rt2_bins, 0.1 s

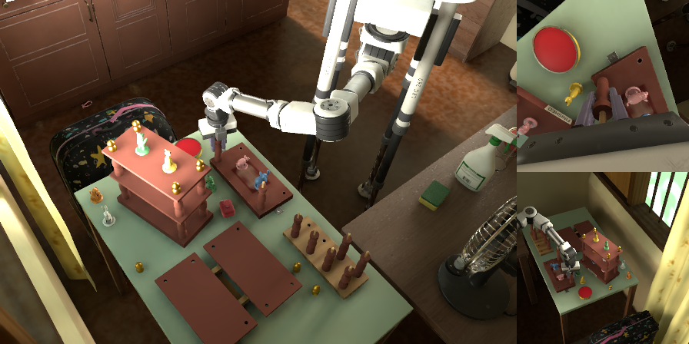R 529 -408 100, 0 0 -100, -64 77 0, 24. Base. Camera 1466 -3 1276, -59 -17 -79, -33 94 5

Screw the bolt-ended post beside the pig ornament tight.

0 128 128 128 128 128 98 255 128 128 128
